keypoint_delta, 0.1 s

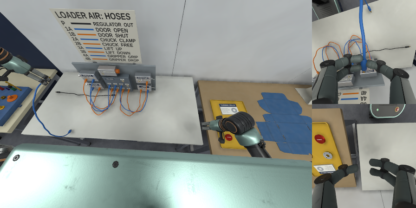R 315 605 193, 0 97 24, -100 0 3, 22, tips 0 -20 129, 12 19 130, -12 19 130. L -575 409 370, 9 99 10, -94 5 33, 7, tips 0 13 130, 12 -10 131, -12 -12 132. Base. Camera 790, 0 87 50, 100 0 0

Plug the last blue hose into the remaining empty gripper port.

R500500499505500501496500501t500499500i500501500m500500500 L553523500515500496499501493t500480485i500516489m500518489
